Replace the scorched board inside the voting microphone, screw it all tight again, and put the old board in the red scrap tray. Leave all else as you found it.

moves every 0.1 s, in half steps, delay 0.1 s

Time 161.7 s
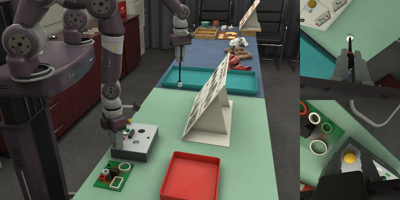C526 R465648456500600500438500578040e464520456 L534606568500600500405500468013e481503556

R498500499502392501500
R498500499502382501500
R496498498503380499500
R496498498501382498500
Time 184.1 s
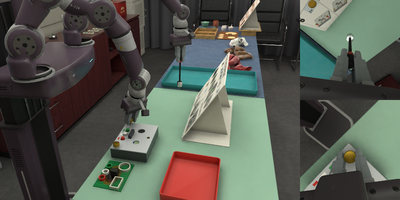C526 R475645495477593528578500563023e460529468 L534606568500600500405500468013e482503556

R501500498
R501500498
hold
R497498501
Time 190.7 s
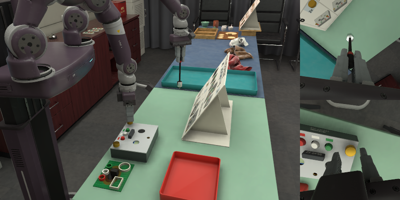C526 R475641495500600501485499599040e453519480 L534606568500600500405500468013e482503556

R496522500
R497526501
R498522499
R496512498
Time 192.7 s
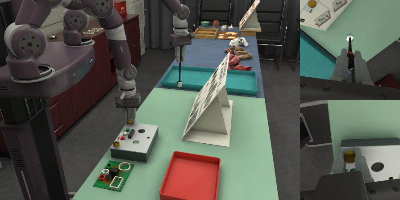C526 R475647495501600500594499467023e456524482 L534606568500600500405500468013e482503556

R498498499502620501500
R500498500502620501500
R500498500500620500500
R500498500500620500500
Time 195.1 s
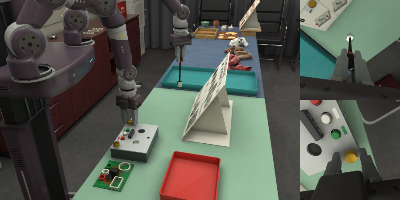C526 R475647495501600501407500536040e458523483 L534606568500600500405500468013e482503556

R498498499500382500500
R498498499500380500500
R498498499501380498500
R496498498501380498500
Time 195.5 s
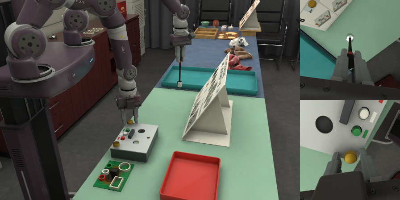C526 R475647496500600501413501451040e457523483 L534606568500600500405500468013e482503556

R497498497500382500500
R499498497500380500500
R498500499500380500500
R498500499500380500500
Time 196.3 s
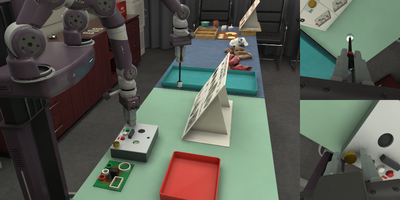C526 R475647496500600501566500425040e457523483 L534606568500600500405500468013e482503556

R498498499501380498500
R498498499500380500500
R498498499500380500500
R499500497500380500500
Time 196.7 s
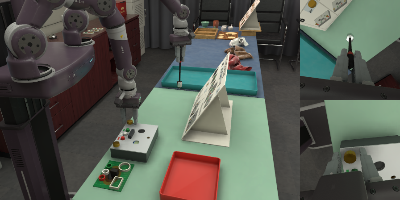C526 R475647496500600501600500506040e457523483 L534606568500600500405500468013e482503556

R497500497501382498500
R496498498501382498500
R498498499500382500500
R498498499500380500500
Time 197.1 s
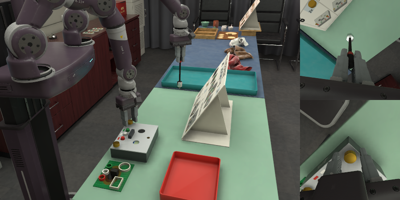C526 R475647496501600501558499581040e457523483 L534606568500600500405500468013e482503556

R499498497501380498500
R499498497501408498460
R498498499500456500500
hold
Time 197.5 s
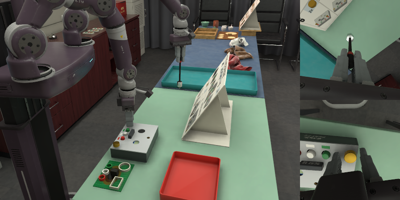C526 R475647495501600501488499599024e457523483 L534606568500600500405500468013e482503556

hold
R496498498500528500500
R496498498500574500500
R496498498500608500500
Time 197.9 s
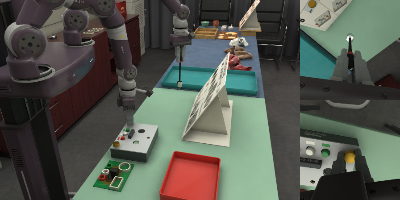C526 R475647495501600501501499600022e457523483 L534606568500600500405500468013e482503556

R496498498500620500500
R498498499500620500500
R498498499500620500500
R497498501500620500500
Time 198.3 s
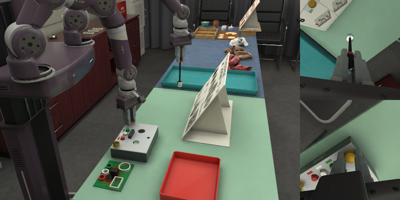C526 R475647495501600501578499562022e457523483 L534606568500600500405500468013e482503556

R497498501500618500500
R497498501500618500500
R497498501502618501500
R500498500502620501500
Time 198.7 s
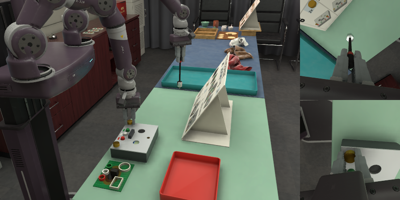C526 R475647495501600500598499479022e458523483 L534606568500600500405500468013e482503556

R500498500500620500500
R500498500500620500500
R500498500502620501500
R500498500500618500500
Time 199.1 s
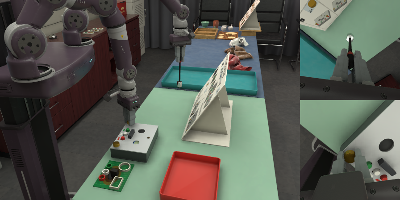C526 R475647495500600500544500410022e458523484 L534606568500600500405500468013e482503556

R500498500500620500500
R500500500501620498500
R501500498501620498500
R501500498500620500500
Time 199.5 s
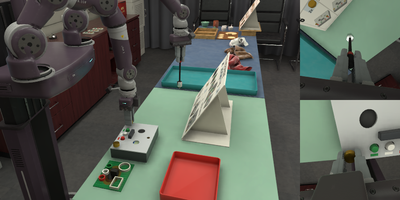C526 R475647496500600501457501410022e459523484 L534606568500600500405500468013e482503556

R501500498500618500500
R499500497500618500500
R499500497500620500500
R499500497498620499500
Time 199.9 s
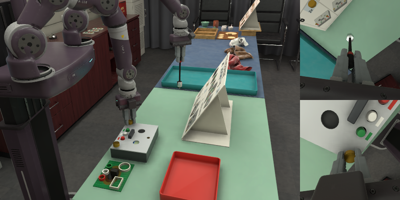C526 R475647496500600501403501476022e460522484 L534606568500600500405500468013e482503556

R499500497500620500500
R499500497500592500500
R499500497500546500500
hold
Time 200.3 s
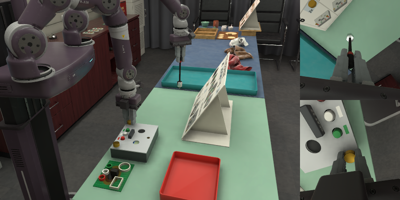C526 R475647496501600501413500548022e461522485 L534606568500600500405500468013e482503556

hold
R497500497500500500519
hold
hold
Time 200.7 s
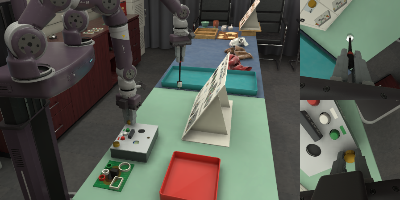C526 R475648495501600501414500551041e461522485 L534606568500600500405500468013e482503556

R498498499
R498498499500490500500
R498498499500450500500
R498498499500406500500
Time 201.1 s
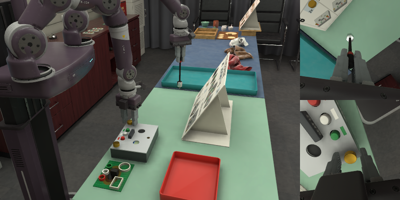C526 R475648495501600501410500544041e461522485 L534606568500600500405500468013e482503556

R498498499500384500500
R498498499500382500500
R498498499500380500500
R496498498500380500500
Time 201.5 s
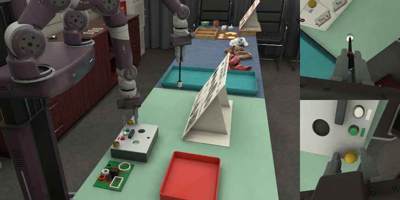C526 R475647496500600500408501462041e460522485 L534606568500600500405500468013e482503556

R497498497502382501500e496502494 Le502500501
R499498497502382501500
R498498499501380498500
R498498499501380498500
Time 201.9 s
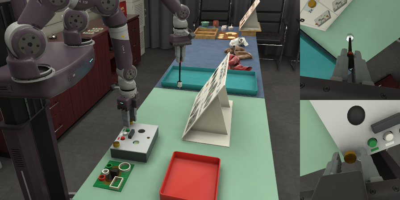C526 R475647495500600501472501404041e459522484 L534606568500600500405500468013e482502556

R496500498500380500500
R497500497500382500500
R499498497500382500500
R498498499500382500500
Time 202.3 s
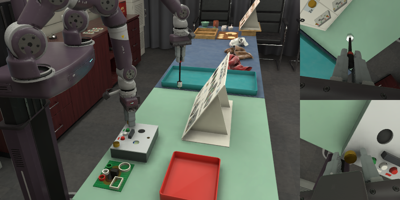C526 R475648495500600501558501418041e459523484 L534606568500600500405500468013e482502556

R498498499501380498500
R498498499501380498500
R498498499500380500500
R498498499500382500500
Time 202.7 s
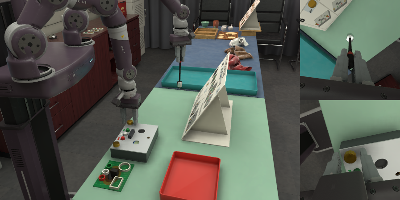C526 R475647496500600501600500495041e459523484 L534606568500600500405500468013e482502556

R497498497501382498500
R497498497501382498500
R499500497500382500500
R498500499500380500500
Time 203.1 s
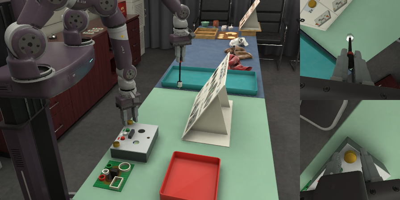C526 R475647495500600501567499574041e459523484 L534606568500600500405500468013e482502556

R498498499501380498500
R498498499501390498460
R496498498500430500500
hold
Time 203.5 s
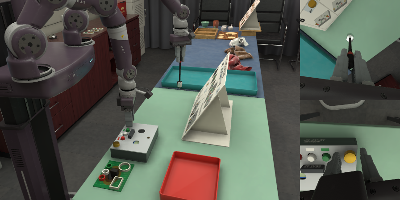C526 R475647496501600501491499600025e458523484 L534606568500600500405500468013e482502556

hold
R498498499500508500500
R498498499500550500500
R498498499500596500500
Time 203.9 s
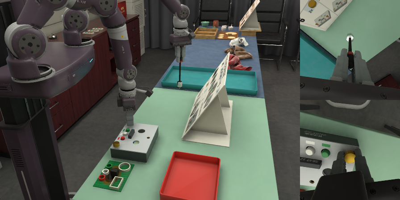C526 R475647496500600501493499600022e458523484 L534606568500600500405500468013e482502556

R498498499500616500500
R498498499500618500500
R498498499500618500500
R498498499500620500500
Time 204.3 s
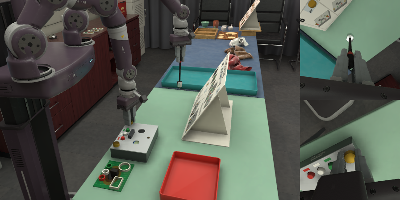C526 R475647495501600501570499571022e459523484 L534606568500600500405500468013e482502556

R498498499500620500500
R498498499500618500500
R498498499500618500500
R498498499500620500500
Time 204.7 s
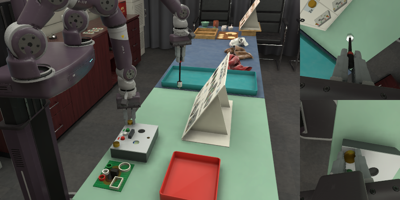C526 R475648495501600501599499490022e459523484 L534606568500600500405500468013e482502556

R498498499500620500500
R498498499500620500500
R498498499500620500500
R498498499500620500500
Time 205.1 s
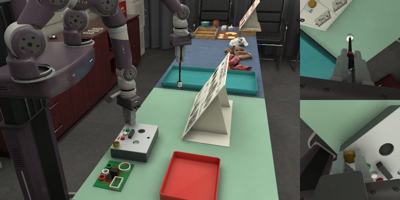C526 R475648495501600500553500415022e459523485 L534606568500600500405500468013e482502556

R498498499500618500500
R498498499500618500500
R498498499500620500500
R499498497500620500500
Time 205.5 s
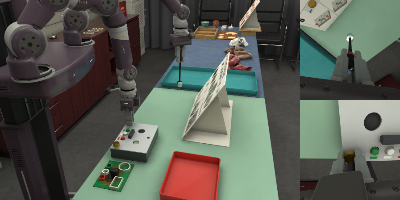C526 R475648496500600501468501405022e460523485 L534606568500600500405500468013e482502556

R499498497500620500500
R499498497500618500500
R499498497500618500500
R499498497500618500500
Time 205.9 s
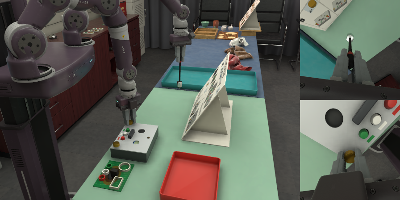C526 R475648496500600501406501466022e460522485 L534606568500600500405500468013e482502556

R499498497500620500500
R499498497500612500500
R499498497500570500500
hold
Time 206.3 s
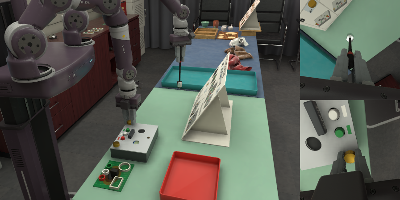C526 R475648496501600501411500546022e461522485 L534606568500600500405500468013e482502556

R499498497500504500500
hold
hold
R499498497500498500518
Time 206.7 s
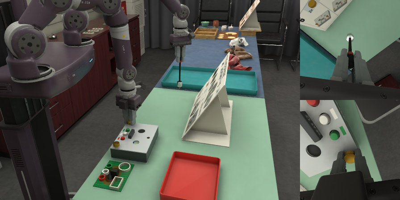C526 R475648496501600501414500551022e461522486 L534606568500600500405500468013e482502556

hold
hold
R496500498
R496500498500492500500
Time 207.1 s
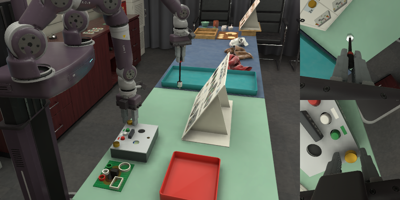C526 R475648495501600501414500550040e461522485 L534606568500600500405500468013e482502556

R496498498500450500500
R496498498500406500500
R498498499500384500500
R500498500500380500500
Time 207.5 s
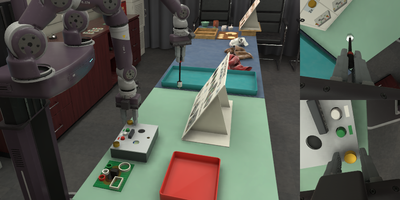C526 R475648495500600501400500505040e461522485 L534606568500600500405500468013e482502556

R498498499500382500500
R496498498501382498500
R498498499501380498500
R499498497500380500500e494504493 Le502500501
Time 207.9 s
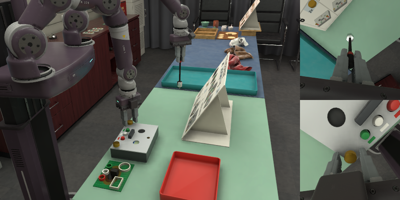C526 R475648496501600501433501426040e460522485 L534606568500600500405500468013e482502556

R499498497500380500500
R496498498500380500500
R498498499500382500500
R498500499500382500500
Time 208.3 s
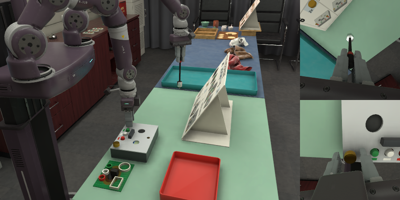C526 R475648496501600501517501401040e459523484 L534606568500600500405500468013e482502556

R499500497500380500500
R497498497500380500500
R496498498501382498500
R498498499501382498500
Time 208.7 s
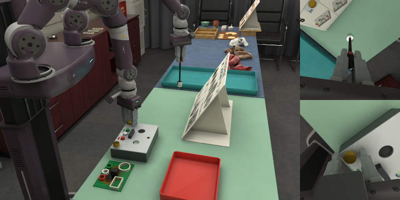C526 R475648495500600501588500452040e459523484 L534606568500600500405500468013e482502556

R498498499500382500500
R499498497500382500500
R499500497500380500500
R498500499501380498500
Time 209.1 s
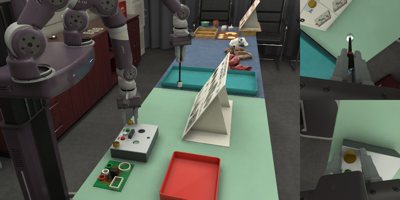C526 R475648495500600501593500538040e459523484 L534606568500600500405500468013e482502556

R496498498501380498500
R496496498501390498461
R498498499500430500500
hold
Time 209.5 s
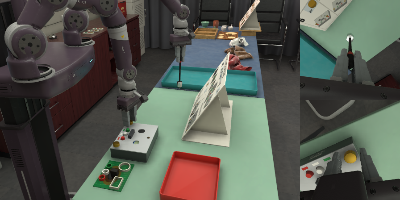C526 R475647496501600501535499594024e459523484 L534606568500600500405500468013e482502556

hold
R499500497500508500500
R499500497500550500500
R499500497500596500500e496502498 Le500498500
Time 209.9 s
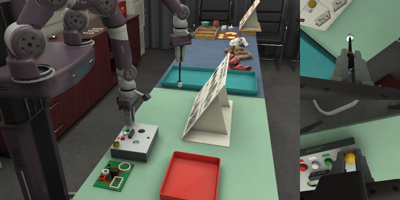C526 R475647496500600501536499593023e459523484 L534606568500600500405500468013e482502556

R499500497500616500500
R499500497500620500500
R499500497500620500500
R499500497499620502500
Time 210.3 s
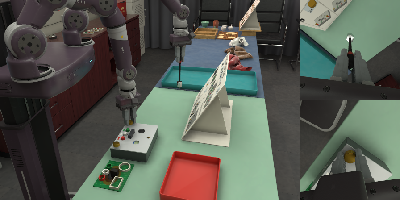C526 R475648496501600501594499533023e459523484 L534606568500600500405500468013e482502556

R499500497499620502500
R498500499500618500500
R498500499500618500500
R498500499499618502500
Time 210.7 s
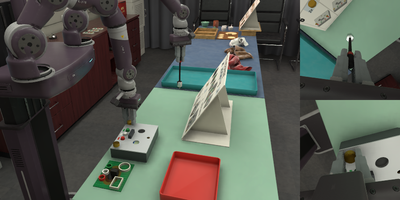C526 R475648496501600501585500447023e459523484 L534606568500600500405500468013e482502556

R499500497499618502500
R499500497500620500500
R499500497500620500500
R498500499500620500500
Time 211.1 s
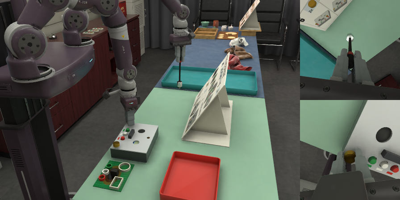C526 R475648496500600500512500401023e460523484 L534606568500600500405500468013e482502556

R498500499500620500500
R498500499500620500500
R498500499500620500500
R498500499500620500500
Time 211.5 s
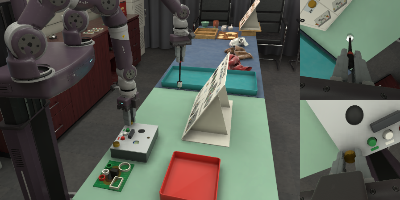C526 R475648495500600501431501428023e460522485 L534606568500600500405500468013e482502556

R499500497500622500500
R499500497500622500500
R498500499500622500500e503500503
R498500499500616500500
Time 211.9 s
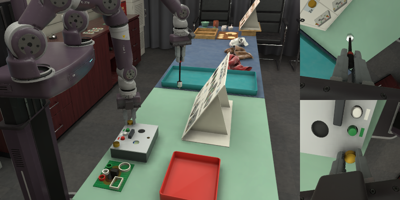C526 R475648495500600501400500509024e461522485 L534606568500600500405500468013e482502556

R498500499500574500500
hold
R499500497500506500500
hold
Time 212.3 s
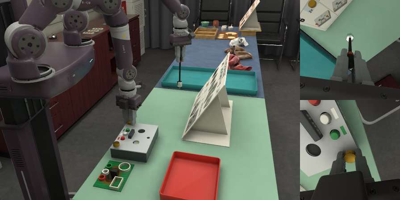C526 R475648496500600501413500549023e462522486 L534606568500600500405500468013e482502556

hold
R499500497500502500517
hold
hold
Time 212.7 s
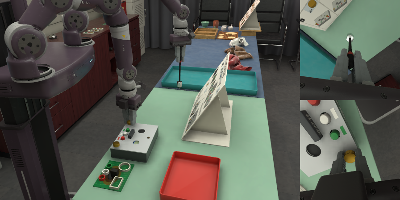C526 R475648496500600501413500550039e462522485 L534606568500600500405500468013e482502556

hold
hold
hold
R496496498500492500500 L495496496
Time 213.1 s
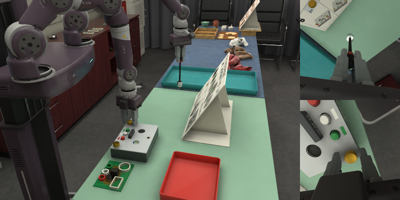C526 R475648495500600501414500550040e462522486 L534606568500600500405500468013e482502556

R498480499500460500500 L490498478
R498464495501426498500 L480498455
R492460477501412498500 L469496430
R487466453500412500490 L461496412
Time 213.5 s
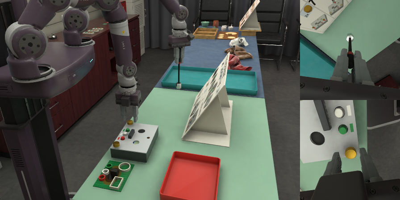C526 R475642494501600501400501507040e460516483 L530606559500600500405500468013e480499551

R482480425500426500500 L459498402
R477494401500438500500e503490432 L458498400e493488471
R474498391499446502500 L459498402
R473498389499446502500e509496458 L457498401500498500500e476490449
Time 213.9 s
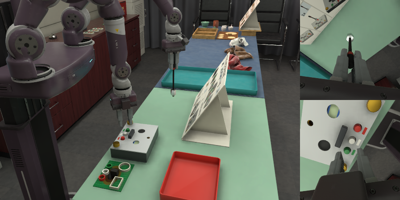C526 R471639474501600501409501458030e460513469 L522606538500600500405500468013e476495540

R472500391500446500500 L457498401
R473500389502446501500 L457498401
R475498390500448500500 L459496402
R478498389497448501500 L459498402
